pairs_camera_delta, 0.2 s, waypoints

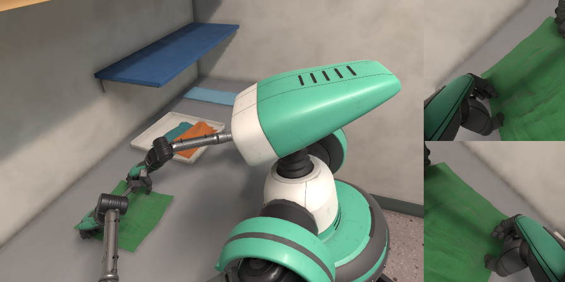R -250 180 1083, 4 83 56, -94 -16 31, 40, tips 16 28 123, 21 81 127, 4 85 125, -12 90 122, -28 90 109. L -330 290 928, 4 82 57, 89 23 -40, 36, tips 16 -30 123, 21 -77 126, 4 -85 125, -12 -89 122, -28 -90 109. Base. Camera 760, -5 -83 -56

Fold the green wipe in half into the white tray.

R: position x=+2 y=+2 z=+1 rotation rx=-0.1 ry=+0.2 rz=-0.2 grip=-40 thumb thumb_x=+4 thumb_y=+35 thumb_z=-17 index index_x=+0 index_y=-27 index_z=-7 middle middle_x=+0 middle_y=-21 middle_z=-3 ring ring_x=+0 ring_y=-11 ring_z=+0 little little_x=+0 little_y=-9 little_z=+0 | L: position x=+1 y=+2 z=+0 rotation rx=+0.2 ry=-0.2 rz=+0.2 grip=-2 thumb thumb_x=-1 thumb_y=+27 thumb_z=+1 index index_x=+0 index_y=-12 index_z=-1 middle middle_x=+0 middle_y=-4 middle_z=+0 ring ring_x=+0 ring_y=+1 ring_z=+0 little little_x=+0 little_y=-1 little_z=+0 | base forward=+0 left=+0 turn_left=+0.0
